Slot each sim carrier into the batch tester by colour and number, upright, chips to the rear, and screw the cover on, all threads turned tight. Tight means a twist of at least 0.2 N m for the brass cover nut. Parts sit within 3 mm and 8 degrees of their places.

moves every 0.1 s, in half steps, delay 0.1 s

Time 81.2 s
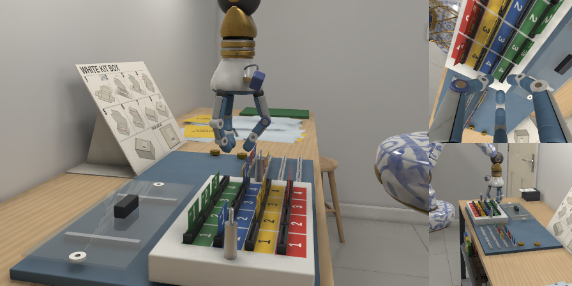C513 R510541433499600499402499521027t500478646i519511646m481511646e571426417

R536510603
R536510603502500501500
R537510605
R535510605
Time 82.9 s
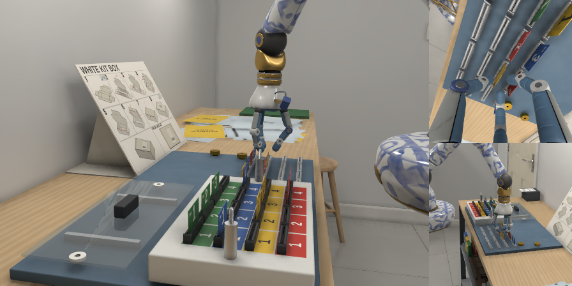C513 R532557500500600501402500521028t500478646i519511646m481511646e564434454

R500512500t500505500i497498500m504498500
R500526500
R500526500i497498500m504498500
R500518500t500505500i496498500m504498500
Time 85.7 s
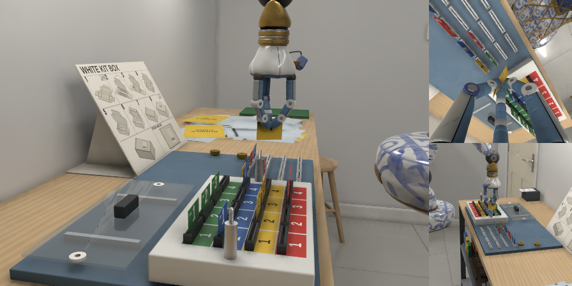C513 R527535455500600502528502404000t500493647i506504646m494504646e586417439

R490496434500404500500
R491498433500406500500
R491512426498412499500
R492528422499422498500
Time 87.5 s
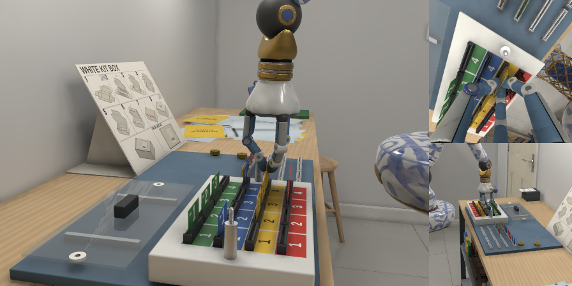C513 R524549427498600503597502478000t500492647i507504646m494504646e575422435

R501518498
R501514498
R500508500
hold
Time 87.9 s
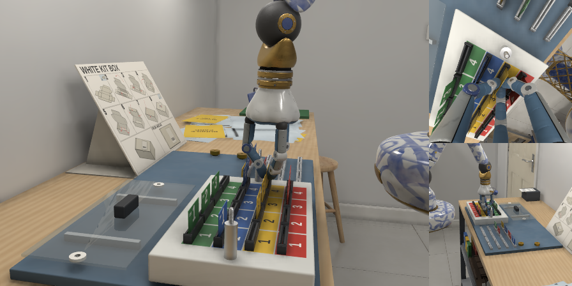C513 R524553427498600503597502478000t500492647i507504646m494504646e573424434

R501508498i492491494m509488492
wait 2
R500504500t500506497i496496497m505494496
R500502500t500501500i499500500m500500501
Rt500499500i501501500m499501500
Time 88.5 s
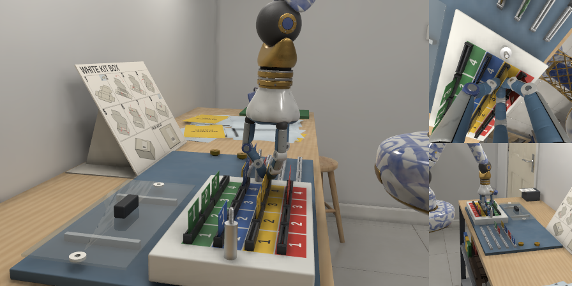C513 R524553427498600503597502478000t500492647i507504646m494504646e573424434

R501502498t500499500i502501500m499501500
Rt500498499m498500499
R502500499t500498500i502501500m497501500
Rt500491499i508504500m491504500
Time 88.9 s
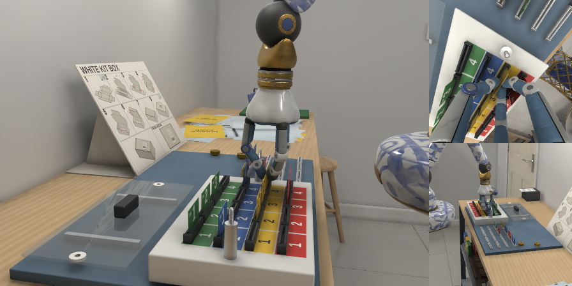C513 R524553427498600503597502478004t500489647i509505646m493505646e573424434

R500496500t500486499i511506500m488506500
R500490500t500490499i509505500m490505500
R501482502
R502468507
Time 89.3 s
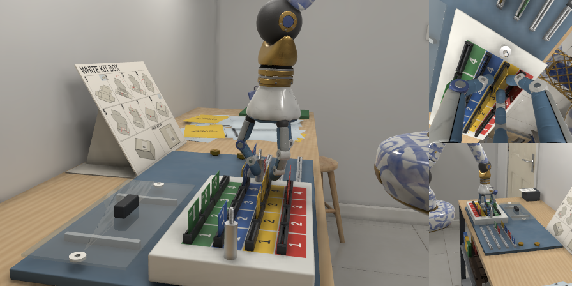C513 R524551427498600503597502478027t500477646i518510646m482510646e573423434

R502454515500506500500t500501500
R502450534500530500500
R503456551500558500500e536482498
R504474556500578500500
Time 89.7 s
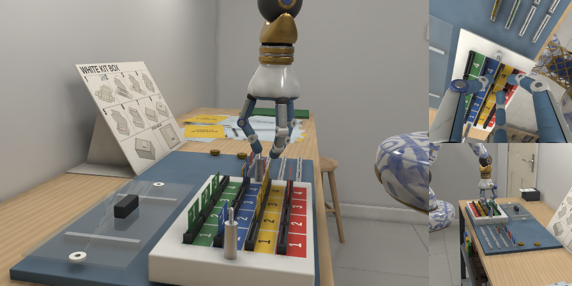C513 R525542433498600503593503462028t500478646i519511646m481511646e581419436

R503490551498588501500
R504500549498594501500
R505504547500594500500
R503508545501592498500
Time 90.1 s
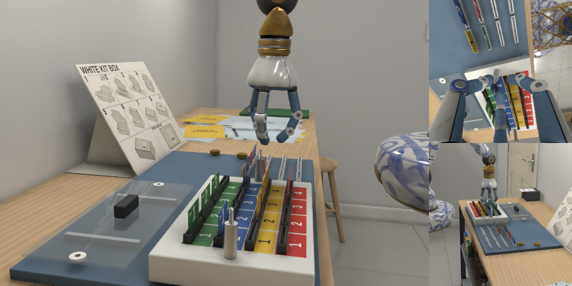C513 R526539444499600502548502412028t500478646i519511646m481511646e583418436

R503510545500592500500
R503510545500594500500
R505510545500594500500
R503510545500594500500e482508497
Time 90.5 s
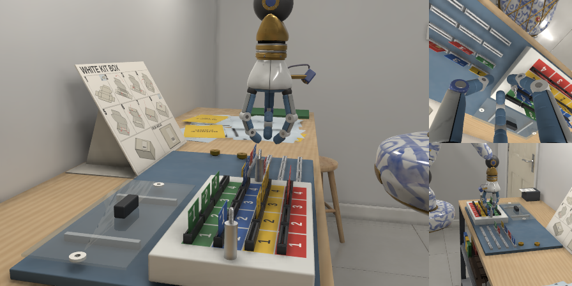C513 R526541454500600502478502403028t500478646i519511646m481511646e581419437

R503510545499594502500e481510494
R503510545499592502500
R505510545500592500500
R505512547500594500500
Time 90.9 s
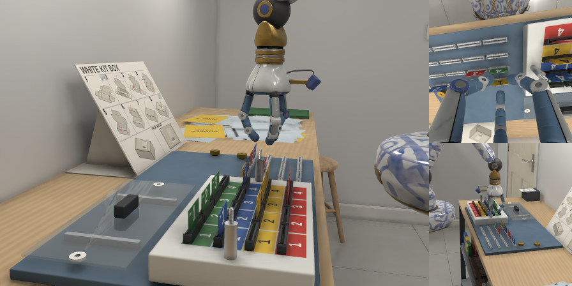C513 R527544465500600501419501442028t500478646i519511646m481511646e577421437

R505514547500592500500
R504522556500586500500
R505532560499576502500
R504538549499548502500
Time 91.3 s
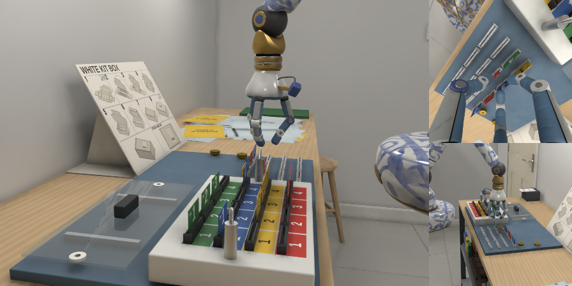C513 R528548476500600500400500506028t500478646i519511646m481511646e571425438

R502540534500518500500
R501532517500504500500
R500520506
R501510502
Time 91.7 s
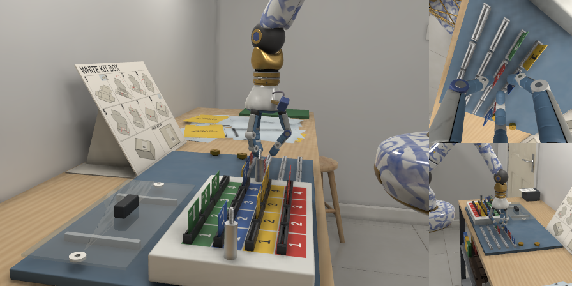C513 R528556483500600500402500521028t500478646i519511646m481511646e565431444

hold
hold
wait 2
R500512500t500504500i496498500m503498500
R501524498
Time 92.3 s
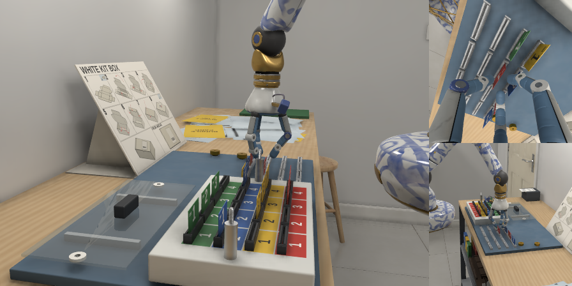C513 R528557483500600500402500521028t500478646i519511646m481511646e564431444

R498524499t500504500m503498500
R500518500t500504500i496498500m504498500
R502510501t500504500i496498500m504498500
Rt500504500i496498500
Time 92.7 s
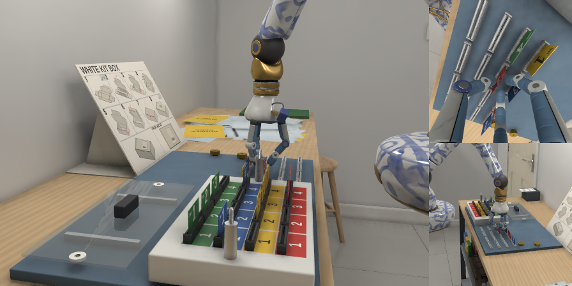C513 R528562483500600500402500521020t500483646i515509646m484509646e562434446

Rt500504500i496497500m504498500
Rt500504500i496497500m504498500
Rt500504500i496497500m504498500
R501498498t500504500i496498500m504498500
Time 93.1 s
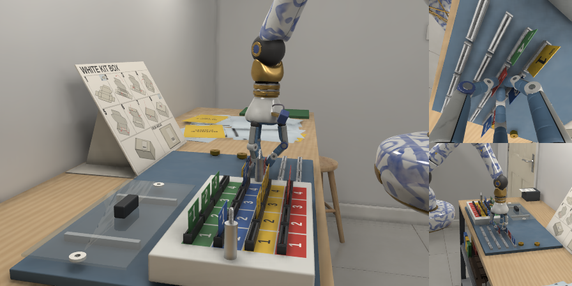C513 R528562483500600500402500521010t500488646i511506647m488507646e561434446

R501488498t500504500i496498500m504497500
R500472500t500499500i499500500m504497500
R501448496m504497500
R502430488t500502499i498498499m501499499e536464463
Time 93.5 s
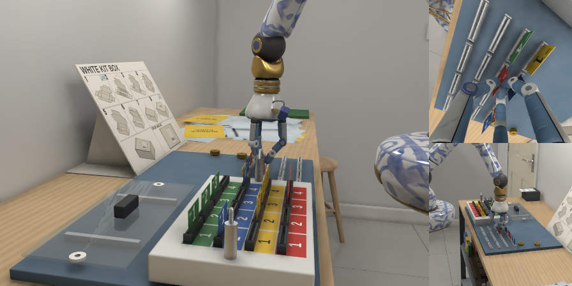C513 R528559482500600500402500521003t500490647i508505647m492505647e563432445

R500422466t500507497i493495496m506497496
R496426443t500511496i488492493m510494493
R494446421t500512495i485491491m514492491
R493468406t500511494m513492491
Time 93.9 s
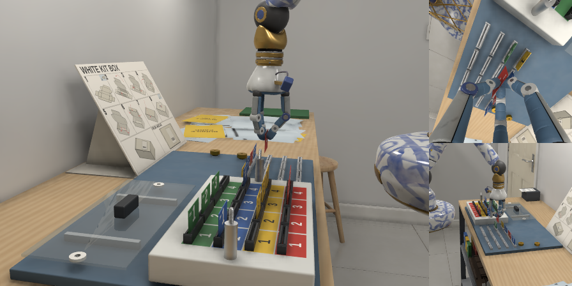C513 R528543475499600500402499521000t500491646i507504647m494504646e573424436

R491486399i487492491
R493496398
R493500398
R491500397
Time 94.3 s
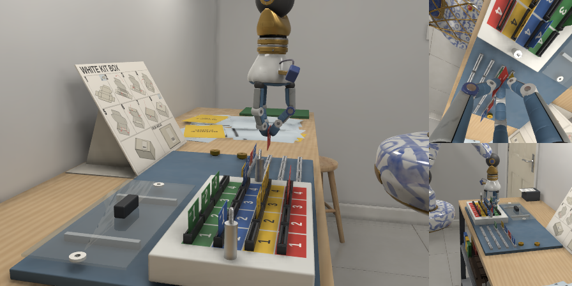C513 R527538453499600500402499521000t500492646i506504646m494504646e581420427

R491500397
R493500398e508502459
R493500398
R492500395
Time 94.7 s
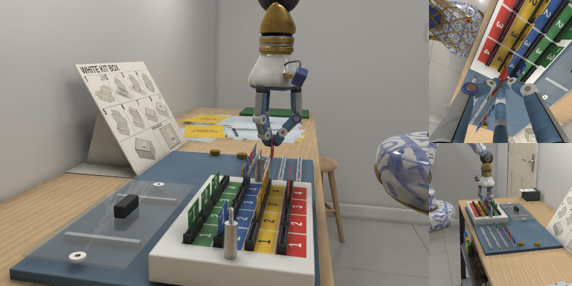C513 R525538430499600500402499521000t500492646i506504646m494504646e583419419

R491500397
R493500398
R493498400
R491500397
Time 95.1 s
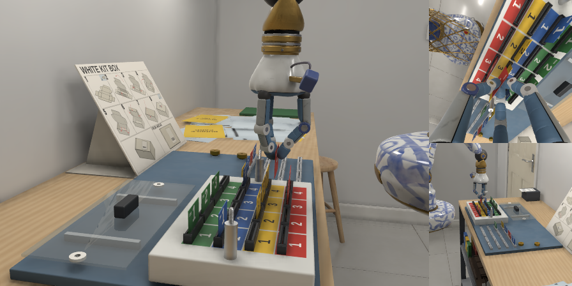C513 R523539407499600500402499521000t500492646i506504646m494504646e584421410

R491504397m512493492
R492512402
R494524417
R494536438
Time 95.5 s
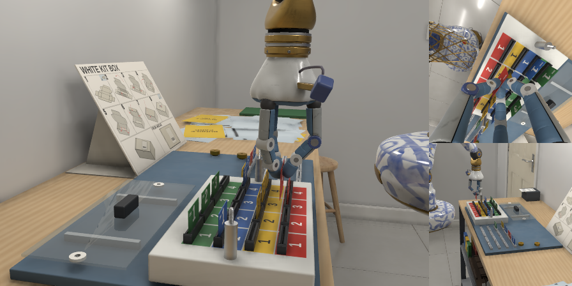C513 R522539387499600500402499521000t500492646i506504646m494504646e583425400

R496536465
R500528487e491514483
R501514498e497506491
Re501502498
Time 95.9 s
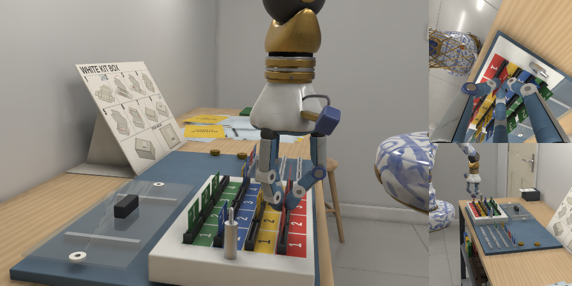C513 R521547375499600500402499521000t500492646i506504646m494504646e580430393

hold
hold
hold
hold
R500504500
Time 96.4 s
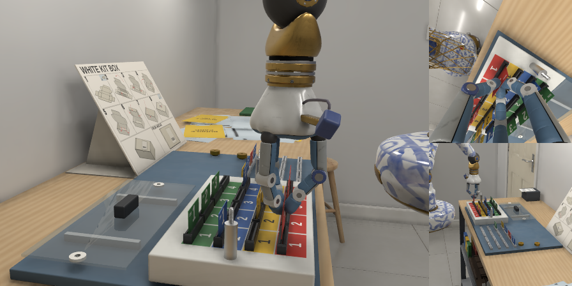C513 R521548375498600500402499521000t500492646i506504646m494504646e580430393

R500510500498498499500
R500512500
R500514500
R500516500
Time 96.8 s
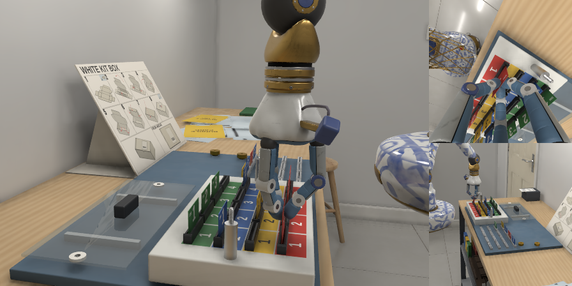C513 R521550375499600499402499520000t500492646i506504646m494504646e579431393

R500518500
R502516501
Rt500510495
R500506500
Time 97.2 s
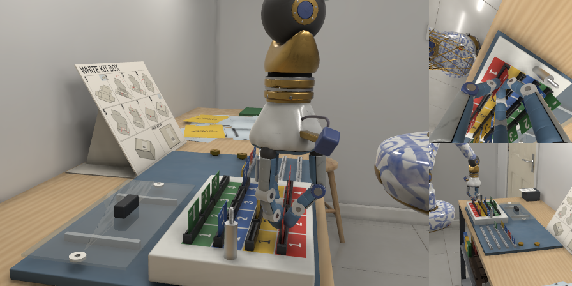C513 R521552375499600499402499520000t500492646i505504646m494504646e578432392

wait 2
R499504502t500505497i493496496m506496496
R499502502t500500499i499500500m501500500
Rt500499500i501500500m499500500
Rt500499500i501501500m499501500
Rt500498500i502501499m498501499
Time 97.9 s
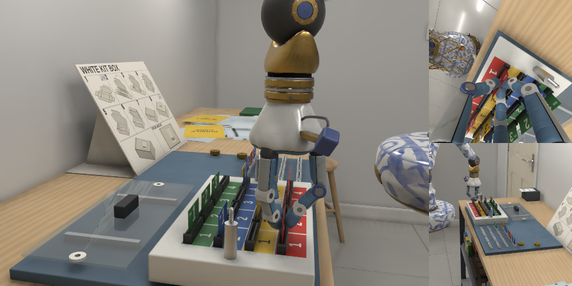C513 R521552375499600499402499520002t500491646i507505647m493505646e577432392

R498498499t500497500m498501500
Rt500490500i508504500m492504500
R498496501t500489501i511505501m490505501
R499486502
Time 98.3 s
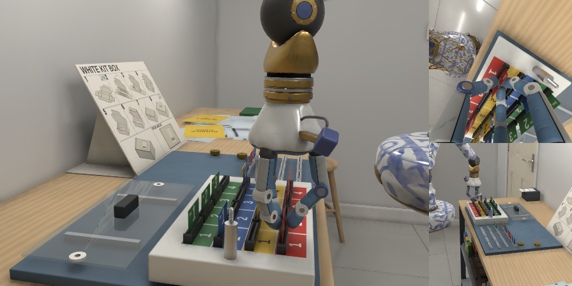C513 R521552375499600499402499520012t500484646i511507646m489507646e577432392

R500472506m494503501
R502454521t500499500
R503442540
R505448568
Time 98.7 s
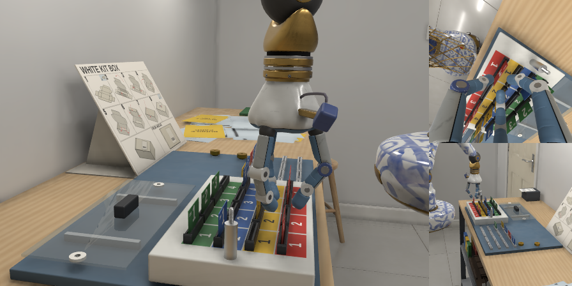C513 R521545378499600499402499520027t500478647i518511647m482511647e580429395

R505462589
R506478600
R506492604502500499500
R506502606
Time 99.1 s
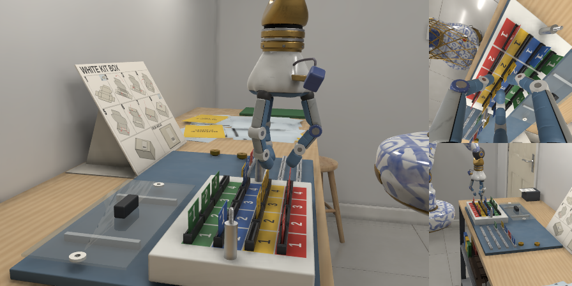C513 R522537398499600498402499520027t500478647i519511647m481511647e584422406

R504506604
R504506604
R504506604e489498528
R504508604
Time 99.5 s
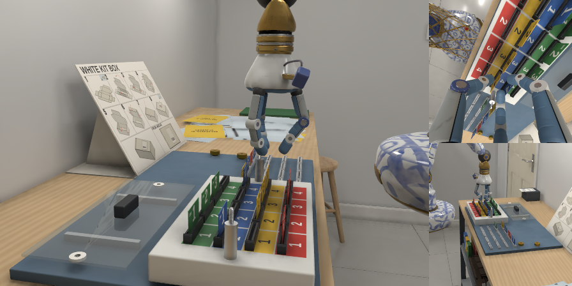C513 R523539421499600499402499520027t500478647i519511647m481511647e583420415

R504508604502502501500
R504510604
R505514602
R506524600
